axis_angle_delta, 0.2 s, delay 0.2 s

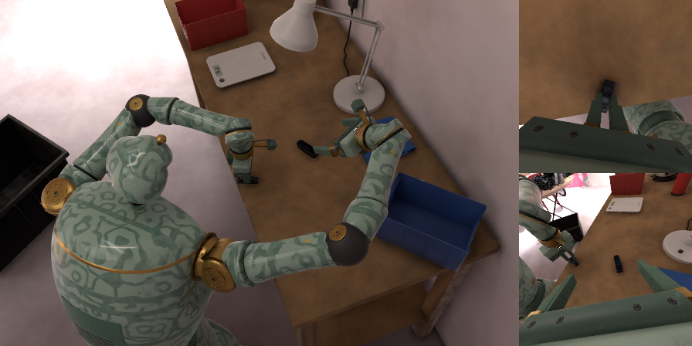R 597 -347 1002, 25 76 -59, 95 -30 1, 110. L 495 -120 825, 0 0 -100, -94 -34 0, 13. Camera -219 -623 2053, 49 31 -81, 43 -90 -9

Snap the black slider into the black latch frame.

right position: 0.0 0.0 0.0
left position: 0.0 0.0 -0.1; rotation: -0.38 0.90 0.22 0.2; gripper: 2.3
